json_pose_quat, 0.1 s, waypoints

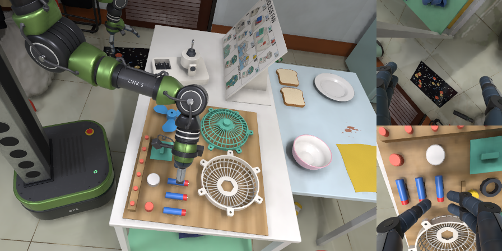R 429 -552 891, -1 0 -100, 39 92 0, 24, tips 0 -21 146, 12 20 146, -12 20 146. L 420 307 720, 37 11 -92, -89 -25 -39, 126, tips 0 75 145, 12 -74 147, -12 -74 147. Base. Camera 258 -885 1578, 28 55 -79, 94 -32 11
{"right": {"position": [0.429, -0.552, 0.891], "rotation": [0.005, -0.201, -0.980, -0.001], "gripper": 0.024, "thumb": [0.000, -0.021, 0.146], "index": [0.012, 0.020, 0.146], "middle": [-0.012, 0.020, 0.146]}, "left": {"position": [0.420, 0.307, 0.720], "rotation": [0.158, -0.781, 0.593, -0.118], "gripper": 0.126, "thumb": [0.000, 0.075, 0.145], "index": [0.012, -0.074, 0.147], "middle": [-0.012, -0.074, 0.147]}, "base": [0.000, 0.000, 0.000]}

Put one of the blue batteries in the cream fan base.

{"right": {"position": [0.429, -0.551, 0.860], "rotation": [0.001, -0.206, -0.979, -0.003], "gripper": 0.025, "index": [0.012, 0.021, 0.146], "middle": [-0.012, 0.021, 0.146]}, "left": {"position": [0.420, 0.306, 0.720], "rotation": [0.156, -0.784, 0.590, -0.117]}, "base": [-0.001, 0.000, 0.000]}
